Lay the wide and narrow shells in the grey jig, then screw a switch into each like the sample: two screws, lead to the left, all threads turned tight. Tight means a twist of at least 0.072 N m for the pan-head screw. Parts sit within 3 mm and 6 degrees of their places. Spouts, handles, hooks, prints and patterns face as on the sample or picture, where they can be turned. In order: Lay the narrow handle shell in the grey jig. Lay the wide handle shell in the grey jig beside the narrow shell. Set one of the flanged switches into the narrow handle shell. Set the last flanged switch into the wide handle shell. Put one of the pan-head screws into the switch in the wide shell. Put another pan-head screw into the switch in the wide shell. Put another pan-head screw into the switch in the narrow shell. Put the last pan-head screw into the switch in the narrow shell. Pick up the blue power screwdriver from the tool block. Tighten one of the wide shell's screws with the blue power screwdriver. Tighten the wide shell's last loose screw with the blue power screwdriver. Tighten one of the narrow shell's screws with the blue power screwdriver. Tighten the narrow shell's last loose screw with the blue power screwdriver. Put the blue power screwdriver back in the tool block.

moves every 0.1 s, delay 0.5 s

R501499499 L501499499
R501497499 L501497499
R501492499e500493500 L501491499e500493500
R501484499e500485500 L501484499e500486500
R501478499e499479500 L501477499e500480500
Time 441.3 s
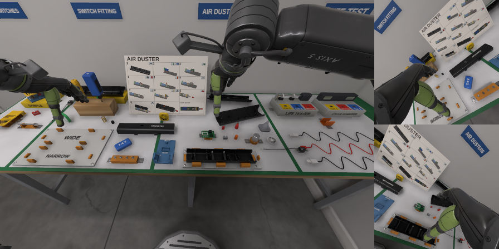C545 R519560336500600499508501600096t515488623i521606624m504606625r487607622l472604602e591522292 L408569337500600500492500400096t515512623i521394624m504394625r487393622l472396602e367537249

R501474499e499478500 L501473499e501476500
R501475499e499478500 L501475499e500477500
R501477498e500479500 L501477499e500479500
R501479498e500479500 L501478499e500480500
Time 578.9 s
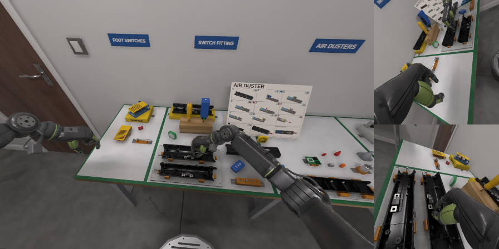C545 R510652346484597480419499558000t515543624i516558626m506544567r490540559l479540554e581606282 L397622338500600500418500442018t515476624i515430625m506457574r490460566l478461560e366560253

R501496498
R501493497
R501491498
R500490499i501493498r499501500
R500487499t501504499i501494499
R501485499t501503499i500495499m500500501r500500501l500499501
R501484500m500500502
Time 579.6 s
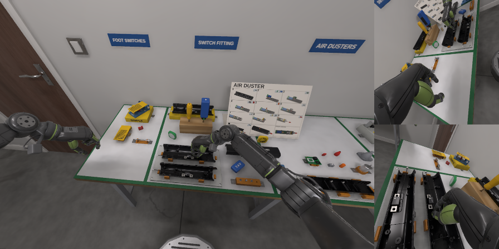C545 R510652346484597479419499559000t515543624i516558626m507544566r490541558l479541553e581606282 L397622338500600500418500442018t515476624i515430625m506457574r490460566l478461560e366560253

R501485500r500500501
R501490499r500500501l501500501
hold
hold
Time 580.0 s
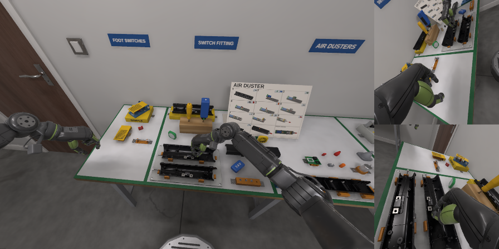C545 R509648346484597479419499558000t515542624i516556626m507544565r490542558l479541553e582605282 L396622338500600500418500442018t515476624i515430625m506457574r490460566l478461560e366560253

hold
R509492498
R519486496502500498500
R530489493507500495500
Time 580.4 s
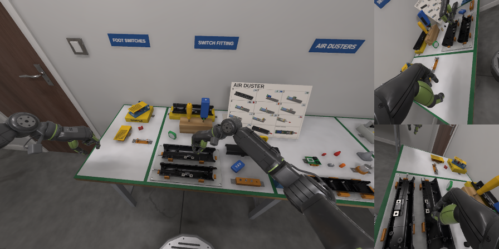C545 R510642346485597479419500558000t515541624i516556626m507544567r490541560l479540554e583604283 L396622338500600500418500442018t515476624i515430625m506457574r490460566l478461560e366561253

R538495490511500492500
R543498488514500490500
R544499488515500490500
R544500488514500489500
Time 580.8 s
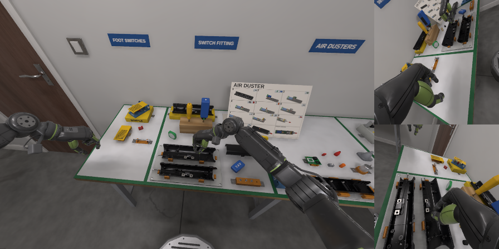C545 R512640345485597480419500558000t515541624i516556626m507544567r490541560l479540555e584603283 L397622338500600500418500442018t515476624i515430625m506457574r490460566l478461560e367561253

R543501489514500489500t501505498
R543501489515500489500t501506498i501495498
R544501488515500489500i501494498r500500499
R544500488515500490500t501505499i501495498
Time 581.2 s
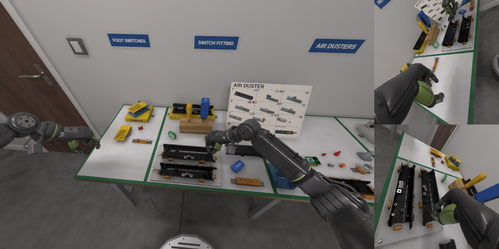C545 R529638342497600497419499558000t515541624i516556626m507544567r490541560l479540555e597601276 L396622338500600500418500442018t515476624i515430625m506457574r490460566l478461560e366560253

R544501488514500490500
R541503489514500490500
R537504490513500490500r500500501
R529507492511500491500
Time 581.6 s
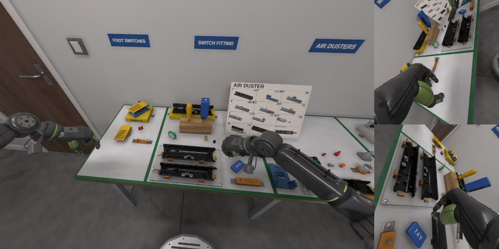C545 R546639339512598516419500558000t515541624i516556626m507544567r490541560l479540555e610598262 L396622338500600500418500442018t515476624i515430625m506457574r490460566l478461560e366561254

R522509495509500493500m500500501
R518512496508500494500
R517514496508500494500
R515517496508500494500
